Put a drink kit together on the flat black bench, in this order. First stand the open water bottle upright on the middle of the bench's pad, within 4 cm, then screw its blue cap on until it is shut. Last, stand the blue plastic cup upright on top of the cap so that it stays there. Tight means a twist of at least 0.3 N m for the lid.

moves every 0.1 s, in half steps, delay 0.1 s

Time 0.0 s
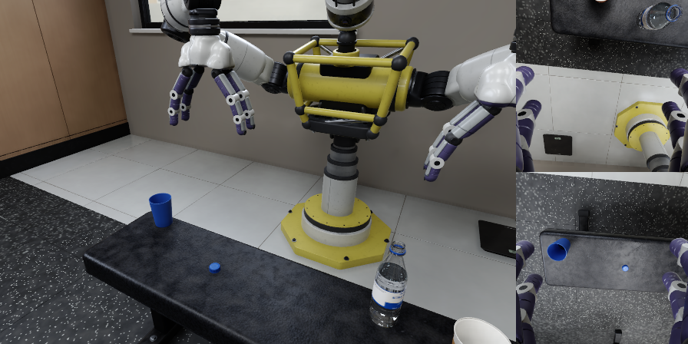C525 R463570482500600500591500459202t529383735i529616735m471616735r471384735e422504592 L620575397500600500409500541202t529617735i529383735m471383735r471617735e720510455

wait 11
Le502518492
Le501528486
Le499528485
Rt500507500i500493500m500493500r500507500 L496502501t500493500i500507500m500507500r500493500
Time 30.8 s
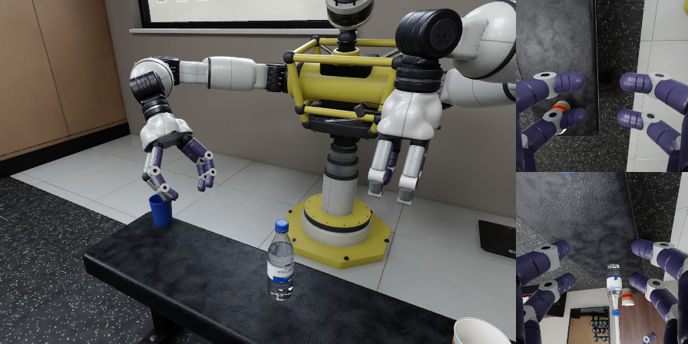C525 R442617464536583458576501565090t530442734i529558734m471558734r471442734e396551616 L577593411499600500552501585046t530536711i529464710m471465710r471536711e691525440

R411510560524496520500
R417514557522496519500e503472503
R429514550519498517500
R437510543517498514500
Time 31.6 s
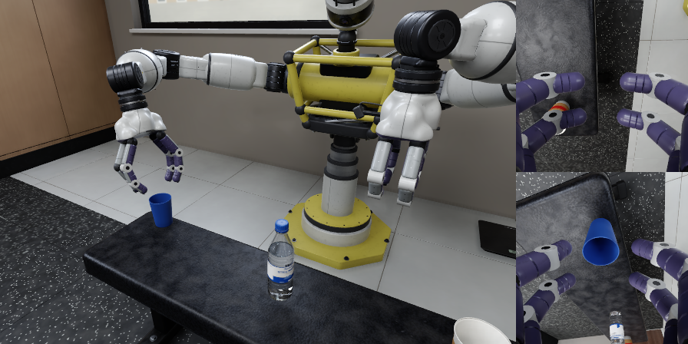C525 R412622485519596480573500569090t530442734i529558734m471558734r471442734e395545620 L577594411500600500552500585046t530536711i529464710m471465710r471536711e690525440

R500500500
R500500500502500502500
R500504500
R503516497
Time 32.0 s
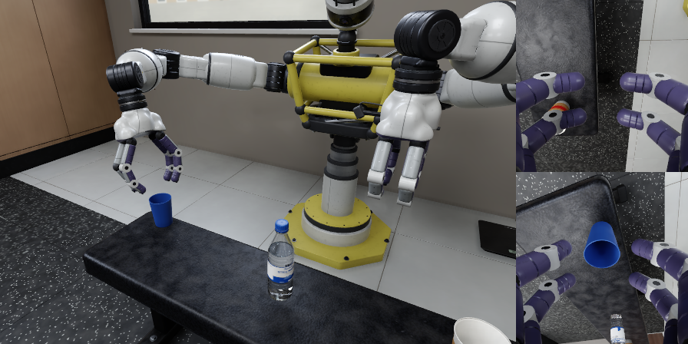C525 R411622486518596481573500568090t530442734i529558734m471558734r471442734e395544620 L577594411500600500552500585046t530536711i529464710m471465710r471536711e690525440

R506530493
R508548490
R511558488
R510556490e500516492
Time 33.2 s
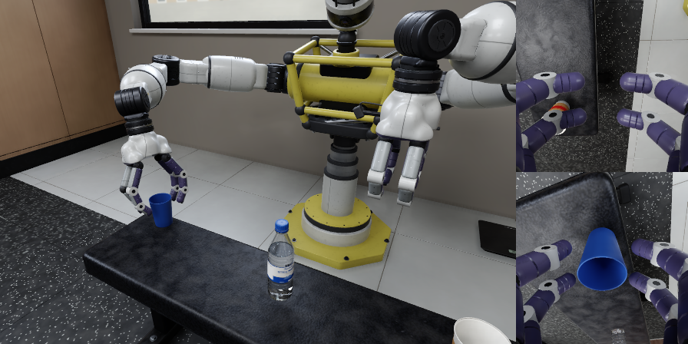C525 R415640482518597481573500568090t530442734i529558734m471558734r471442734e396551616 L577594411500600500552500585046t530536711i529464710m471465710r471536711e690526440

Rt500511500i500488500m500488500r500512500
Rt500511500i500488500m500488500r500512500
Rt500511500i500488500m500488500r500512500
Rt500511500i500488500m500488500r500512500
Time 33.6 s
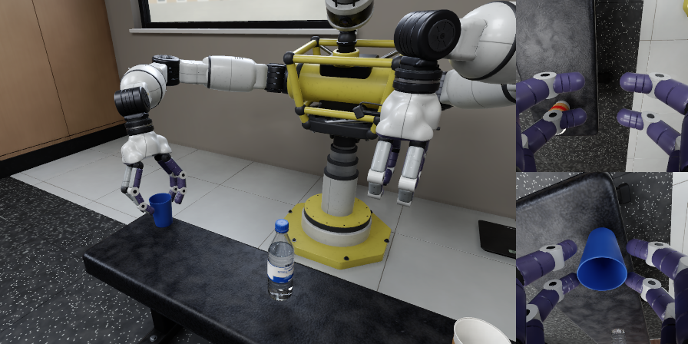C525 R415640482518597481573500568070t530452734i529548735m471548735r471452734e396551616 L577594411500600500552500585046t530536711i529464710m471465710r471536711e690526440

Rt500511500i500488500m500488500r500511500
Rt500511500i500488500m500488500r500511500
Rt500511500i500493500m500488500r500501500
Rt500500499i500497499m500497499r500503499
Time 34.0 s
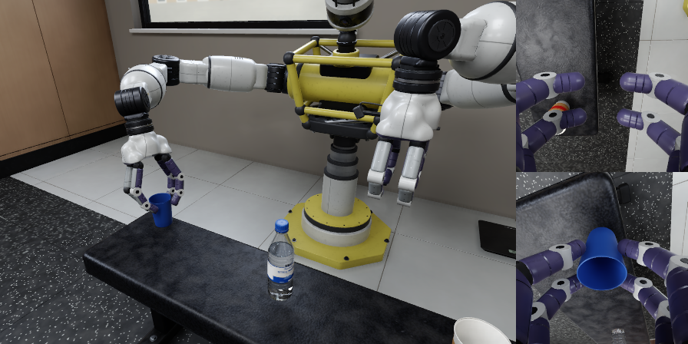C525 R415640482518597481573500568045t530465734i529536735m471536735r471464735e396551616 L577594411500600500552500585046t530536711i529464710m471465710r471536711e690526440

R500502500t500502498i500493497m500494497r500507497
Rt500504497i500491496m500492496r500510497
Rt500506498i500491497m500491497r500510497
R500498500m500491497r500510497
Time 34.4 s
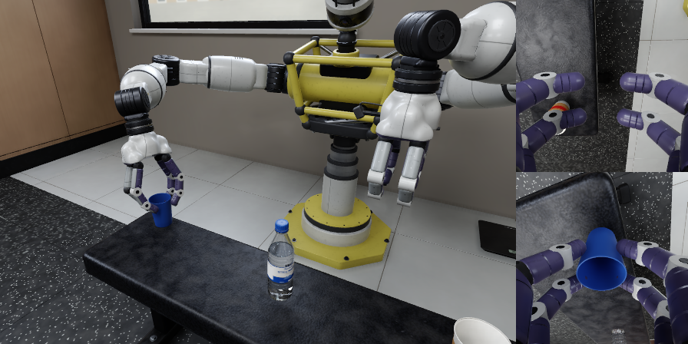C525 R415640482518597481573500568044t530465734i529534734m471535734r471464734e396551616 L577594411500600500552500585046t530536711i529464710m471465710r471536711e690526440

R500482500
R502464498
R510440492
R520426482
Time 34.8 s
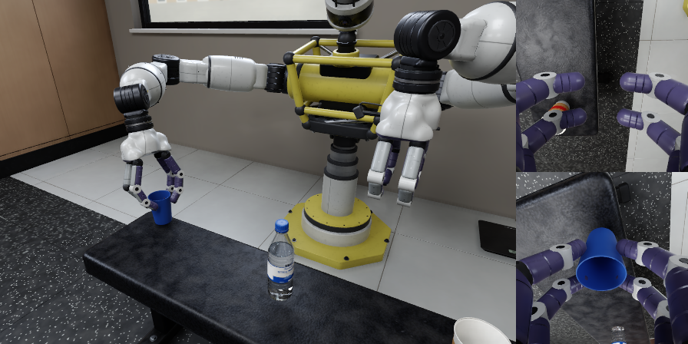C525 R415637482518597481573500568044t530465734i529534734m471534734r471465734e396549616 L577594411500600500552500585046t530536711i529464710m471465710r471536711e690526440

R540424466
R558432454e523464444
R565440447e528460441
R566442445
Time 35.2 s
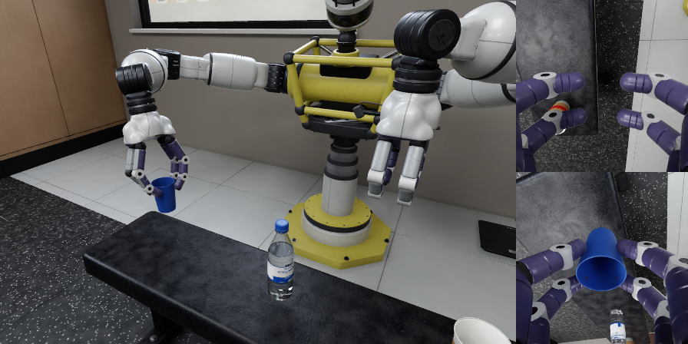C525 R423621475518597481573500568043t530465734i529534734m471534734r471465734e399543609 L577594411500600500552500585046t530536711i529464710m471465710r471536711e690526440

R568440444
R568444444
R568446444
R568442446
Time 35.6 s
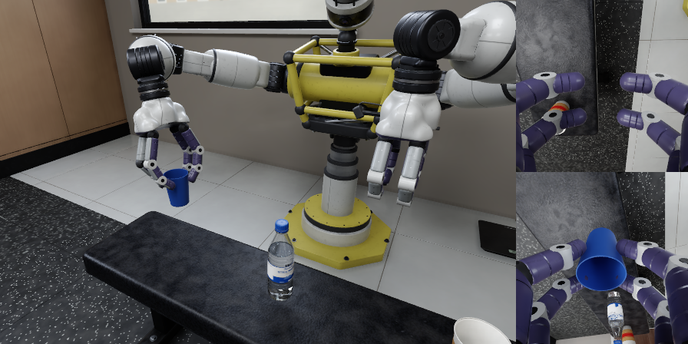C525 R438608463518597482573500568043t530465734i529534734m471534734r471465734e406535595 L577594411500600500552500585046t530536711i529464710m471465710r471536711e690525440

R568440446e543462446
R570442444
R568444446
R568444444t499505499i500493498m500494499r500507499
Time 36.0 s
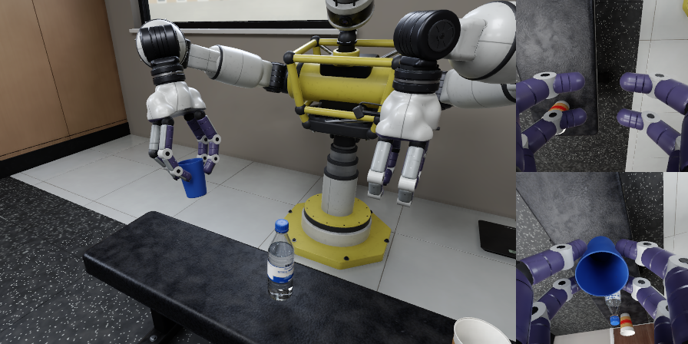C525 R453595451518597482573499568038t530467733i529531733m471530733r471468733e416528581 L577594411500600500552500585046t530536711i529464710m471465710r471536711e690525440

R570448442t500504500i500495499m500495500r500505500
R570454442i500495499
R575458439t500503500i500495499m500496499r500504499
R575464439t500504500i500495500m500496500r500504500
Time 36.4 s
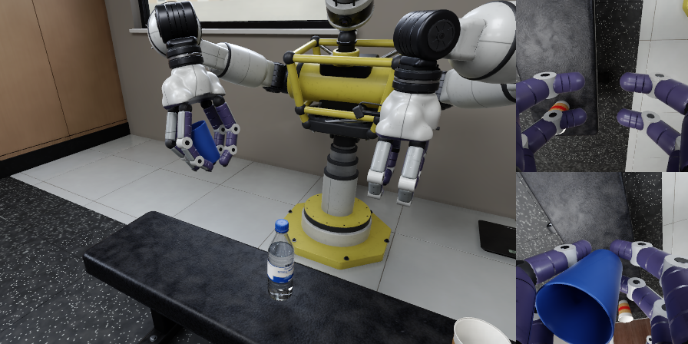C525 R469583438518597482573499568025t530473732i529524732m471523732r471476732e430523567 L577594411500600500552500585046t530536711i529464710m471465710r471536711e690525440

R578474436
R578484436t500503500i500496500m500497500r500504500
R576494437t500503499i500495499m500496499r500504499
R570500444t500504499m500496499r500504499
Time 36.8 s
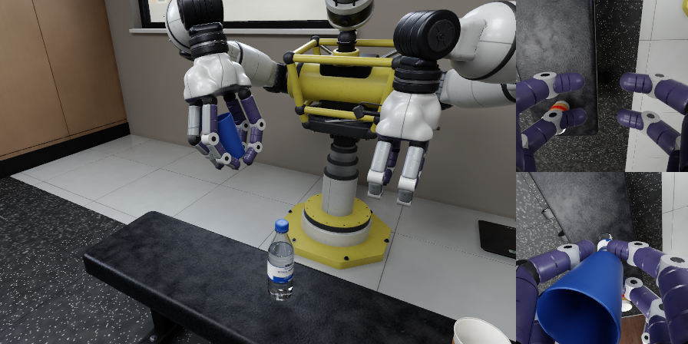C525 R486577424519597483573498569017t530477732i529519732m471519732r471480732e447520552 L577594411500600500552500585046t530536711i529464710m471465710r471536711e690525440

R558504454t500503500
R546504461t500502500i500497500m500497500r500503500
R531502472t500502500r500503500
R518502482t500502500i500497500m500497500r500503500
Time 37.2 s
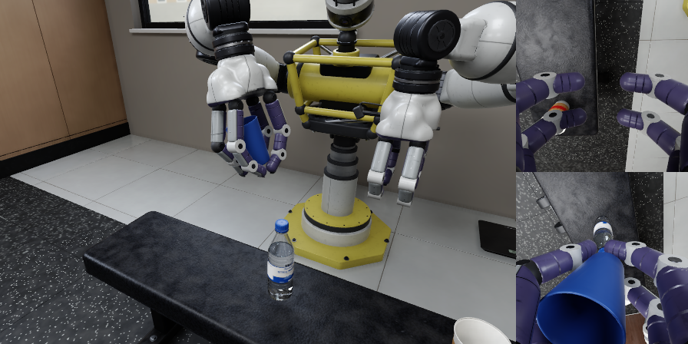C525 R499578414518597483573499569010t530481732i529516731m471515731r471484731e463522542 L577594411500600500552500585046t530536711i529464710m471465710r471536711e690525440

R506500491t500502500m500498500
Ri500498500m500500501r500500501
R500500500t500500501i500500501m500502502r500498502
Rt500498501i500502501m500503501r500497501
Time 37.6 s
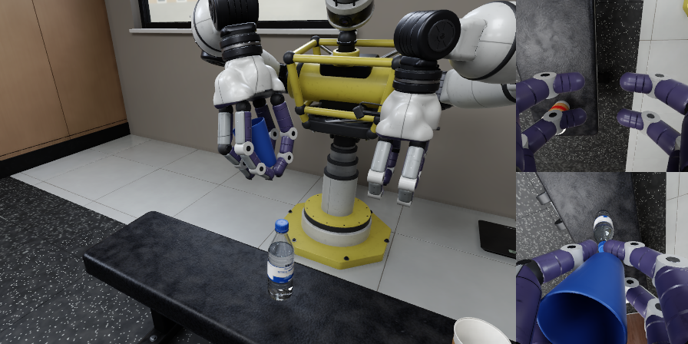C525 R502578411518597482573500568007t530482732i529515732m471514731r471485731e466522540 L577594411500600500552500585046t530536711i529464710m471465710r471536711e690525440

R498502502t500498501i500502501m500503501r500497501
R488506506502500502500t500499501i500502501
R479512512505500503500i500502501m500502501r500498501
R469520518507500506500t500500501m500502501
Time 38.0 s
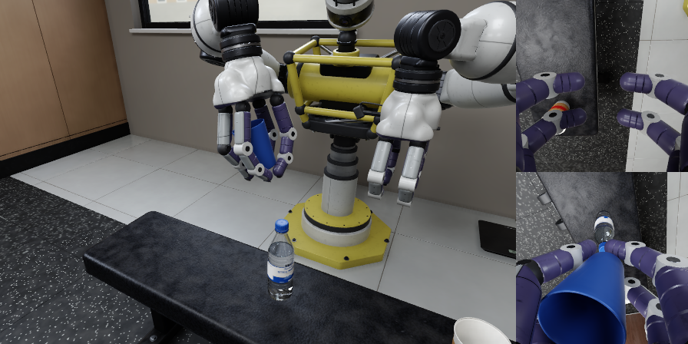C525 R501578412517597482573500568011t530480733i529517733m471517733r471482733e465522541 L577594411500600500552500585046t530536711i529464710m471465710r471536711e690525440

R458526523510500508500
R448534531514500511500e498500502
R443544536515500514500
R445554535515500514500
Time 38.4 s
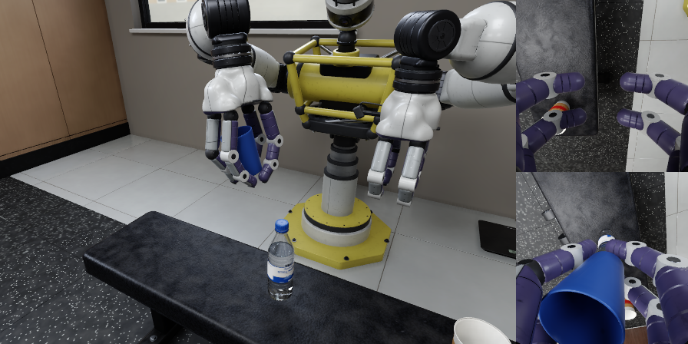C525 R491584418511599489573500568013t530480734i529518734m471519734r471481734e463522542 L577594411500600500552500585046t530536711i529464710m471465710r471536711e690525440

R448564531513500513500r500499501
R457578525510500510500
R469584520509500506500
R485588511
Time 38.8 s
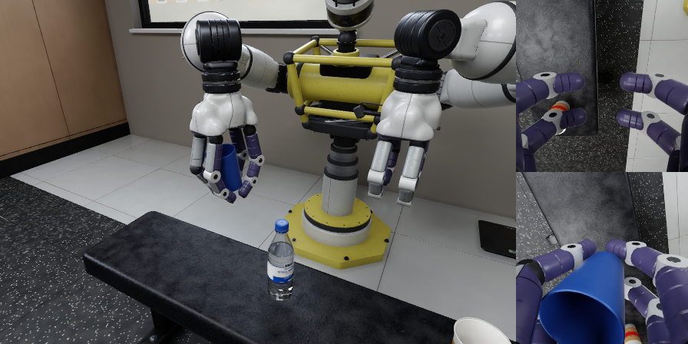C525 R480599425502600497573501568013t530480734i529518734m471519734r471480734e458526543 L577594411500600500552500585046t530536711i529464710m471465710r471536711e690526440

R490592506503500503500
R493592505
R497590503
R497592503
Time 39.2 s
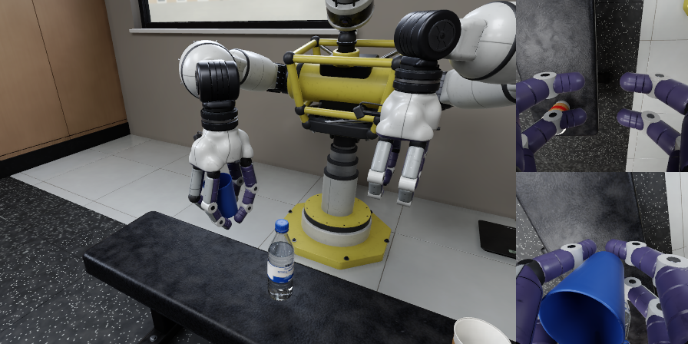C525 R477619427500600501573500568013t530480734i529518734m471519734r471480735e454536542 L577594411500600500552500585046t530536711i529464710m471465710r471536711e690526440

R497590503
R495582503e485534505
R495572503e489526504
R498562502
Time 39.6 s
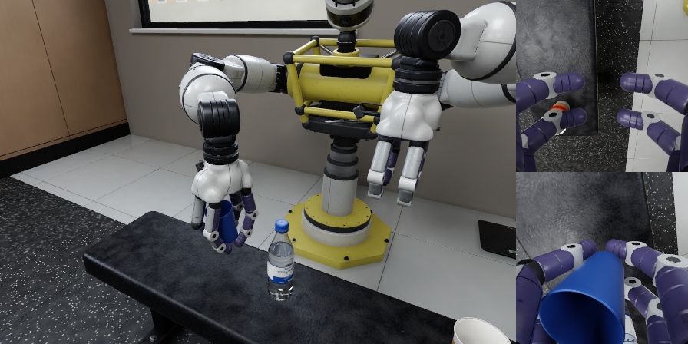C525 R476639428500600501573499568013t530480734i529518734m471519734r471480735e451545542 L577594411500600500552500585046t530536711i529464710m471465710r471536711e690525440

R498552502
R498542502
R500532500
R500522500
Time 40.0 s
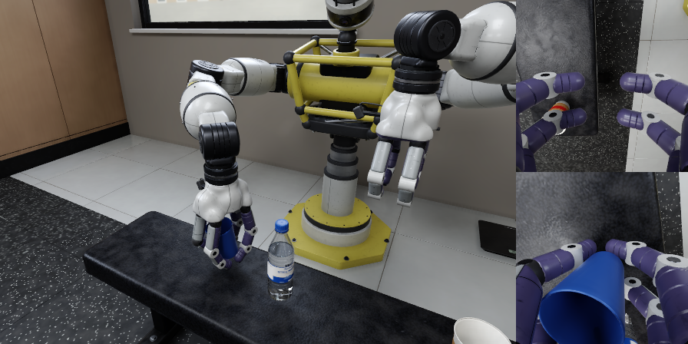C525 R476652428500600501573499568013t530480734i529518734m471519734r471480735e450551541 L577594411500600500552500585046t530536711i529464710m471465710r471536711e690525440

R500518500
R500510500
hold
hold
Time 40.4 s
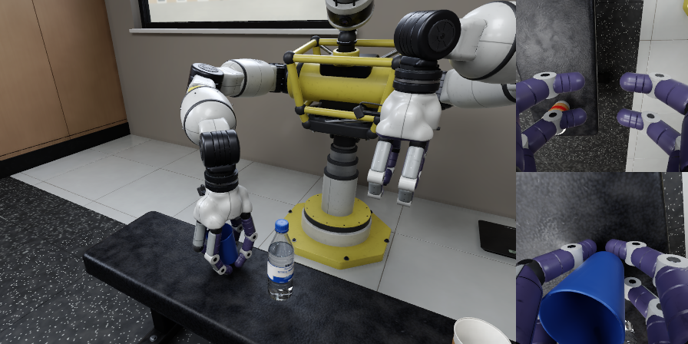C525 R476656428500600500573500568013t530480734i529518734m471519734r471480735e450553541 L577594411500600500552500585046t530536711i529464710m471465710r471536711e690525440

hold
Rt500499500i500501501
Rt500493500i500508501m500507501r500493500
Rt500482500i500519501m500519501r500482500
Rt500476500i500525500m500526501r500475500
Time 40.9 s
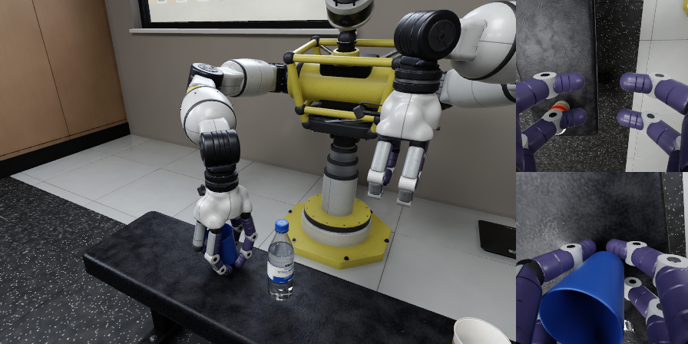C525 R476656428500600500573500568017t530478734i529520735m471520734r471479735e450553541 L577594411500600500552500585046t530536711i529464710m471465710r471536711e690525440

Rt500482500i500522499m500521500r500480500
Ri500516499
Ri500506500
Ri500500501
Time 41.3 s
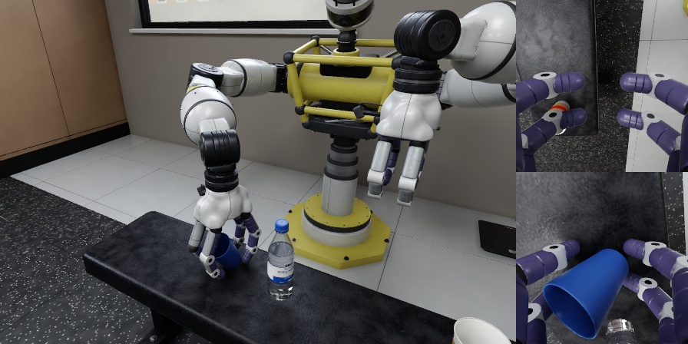C525 R476655428500600500573500568068t530454735i529547734m471546735r471454735e450553541 L577594411500600500552500585046t530536711i529464710m471465710r471536711e690525440

Ri500498500
Ri500498500
hold
hold
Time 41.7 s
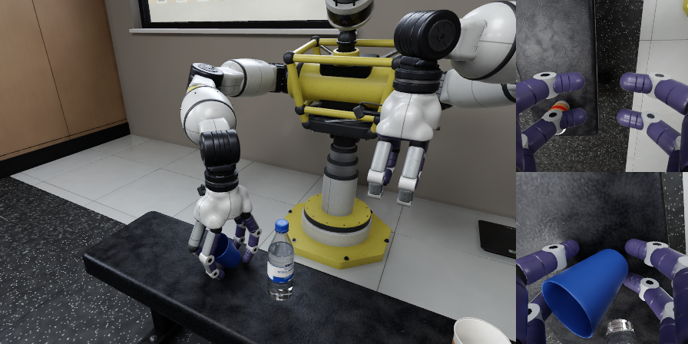C525 R476655428500600500573500568068t530454735i529547735m471547735r471453735e450553541 L577594411500600500552500585046t530536711i529464710m471465710r471536711e690525440

hold
hold
R505500505
R508500510
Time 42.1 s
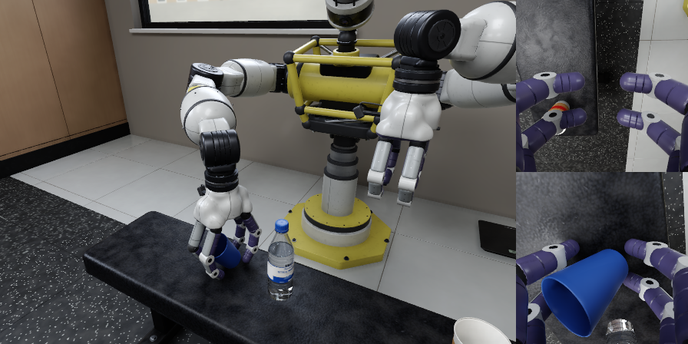C525 R476655428500600500573500568068t530454735i529547735m471547735r471453735e450553541 L577594411500600500552500585046t530536711i529464710m471465710r471536711e690525440

R510498510
R510498510
R512500509
R508500508
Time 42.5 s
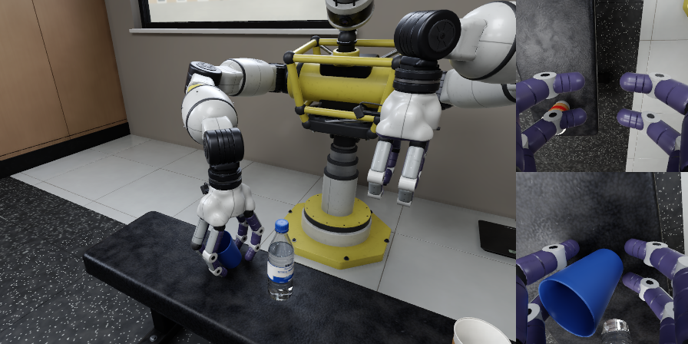C525 R478655430500600500573500568068t530454735i529547735m471547735r471453735e448551543 L577594411500600500552500585046t530536711i529464710m471465710r471536711e690525440

R505500505
hold
R500500500
hold
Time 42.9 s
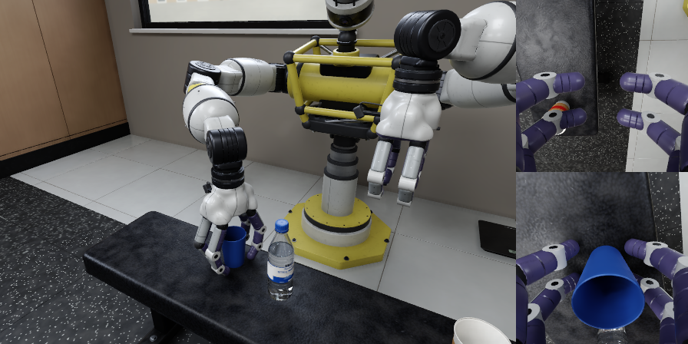C525 R479655431500600500573500568068t530454735i529547735m471547735r471453735e448551543 L577594411500600500552500585046t530536711i529464710m471465710r471536711e690525440

R500498500t500497500i500503500m500503500r500497500
R503486505495500497500
R505472507490500492500
R500458508485500486500t500499500
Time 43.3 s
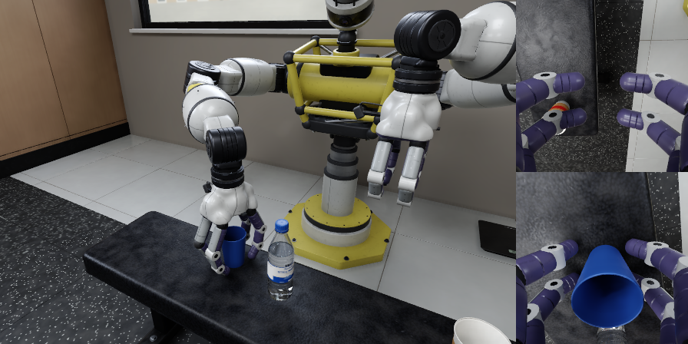C525 R480654431501600499573500568072t530451735i529549735m471549735r471451735e446550544 L577594411500600500552500585046t530536711i529464710m471465710r471536711e690525440

R498450508484500482500
R496454507484500480500
R497462503486500482500
R497474503490498488500
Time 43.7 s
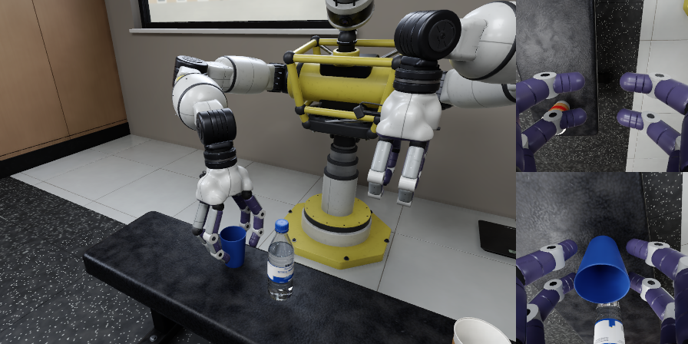C525 R480644432511598486573501568074t530450735i529550735m471550735r471450735e433547555 L577594411500600500552500585046t530536711i529464710m471465710r471536711e690525440

R498482502494498490500
R498492500497500493500
hold
hold
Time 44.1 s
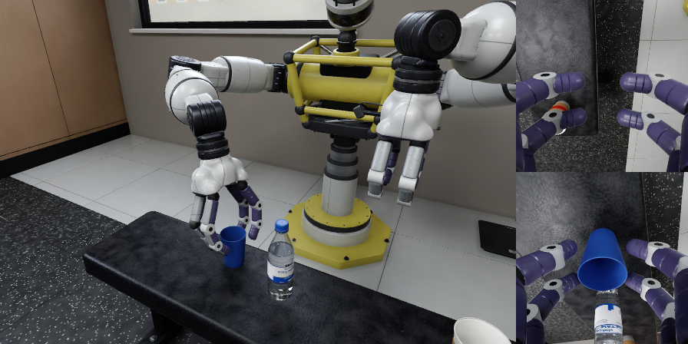C525 R480640433517597481573501569074t530450735i529550735m471550735r471450735e428547560 L577594411500600500552500585046t530536711i529464710m471465710r471536711e690525440

R502500500
hold
hold
Rt500512500i500488500m500488500r500512500
hold
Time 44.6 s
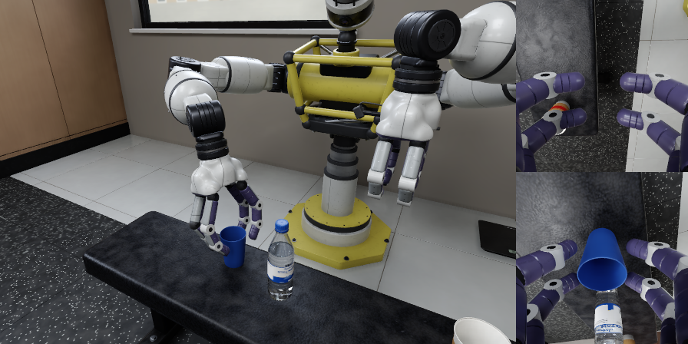C525 R480640433518597481573500569074t530450735i529550735m471550735r471450735e428548560 L577594411500600500552500585046t530536711i529464710m471465710r471536711e690525440

Rt500512500i500488500m500488500r500512500
Rt500501500i500498500m500498500r500502500
Rt500503499i500496499m500495499r500505499
Rt500504499i500493498m500493498r500507498
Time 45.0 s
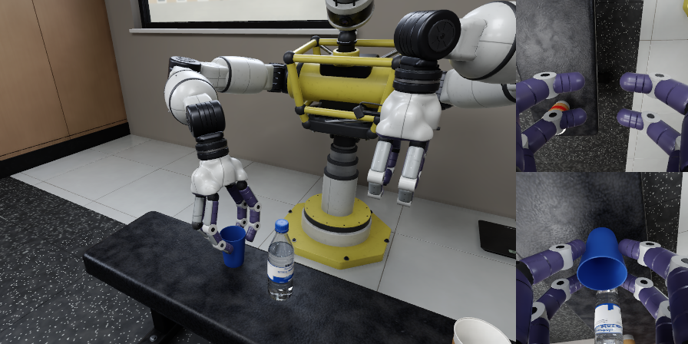C525 R480640433518597481573500569048t530463735i529537735m471538735r471462735e428548560 L577594411500600500552500585046t530536711i529464710m471465710r471536711e690525440

Rt500505499m500493498
Rt500505499i500493498m500493498r500507498
R500492500
R500478500
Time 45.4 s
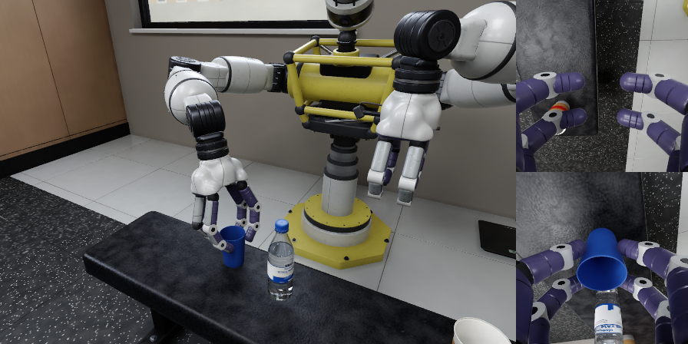C525 R480640433518597481573500569045t530465734i529535734m471535734r471465734e428548560 L577594411500600500552500585046t530536711i529464710m471465710r471536711e690525440

R500460500
R500446500
R500444500
R500452500
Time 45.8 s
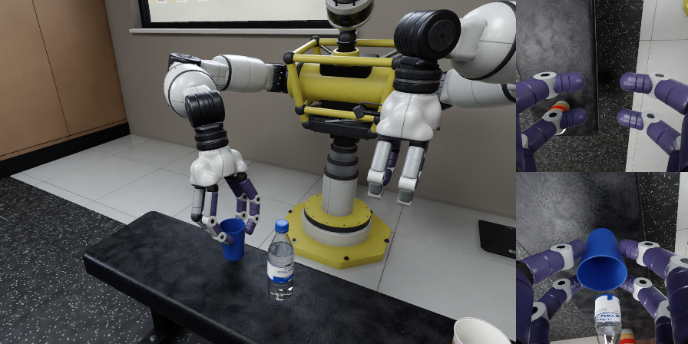C525 R480632433518597481573500568044t530465734i529535734m471535734r471465734e428544561 L577594411500600500552500585046t530536711i529464710m471465710r471536711e690525440

R500464500
R500472498
R500482500
hold
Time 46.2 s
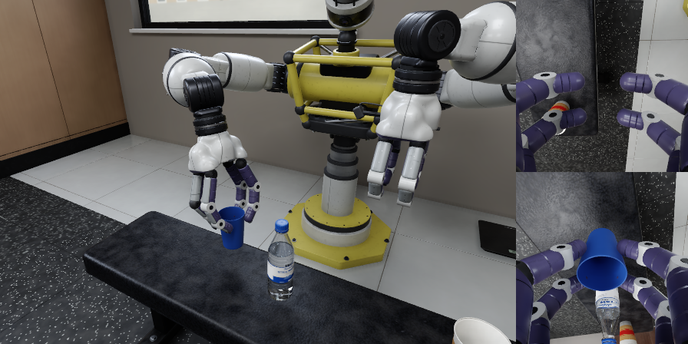C525 R480624433518597481573500568044t530465734i529535734m471535734r471465734e429540561 L577594411500600500552500585046t530536711i529464710m471465710r471536711e690525440

hold
hold
hold
R500482498e504486501
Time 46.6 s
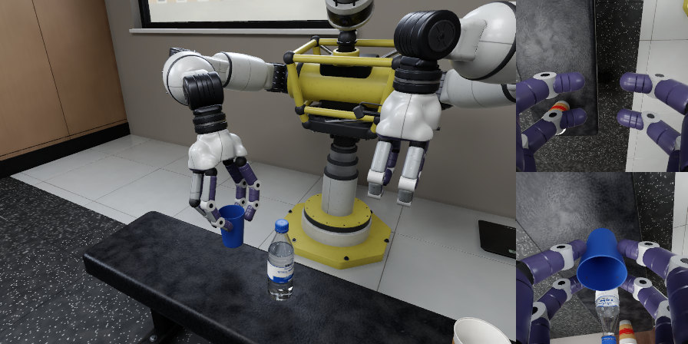C525 R480623433518597481573500569044t530465734i529535734m471535734r471465734e429540561 L577594411500600500552500585046t530536711i529464710m471465710r471536711e690525440

R503464497e509476498
R505438495
R507422495
R506404493
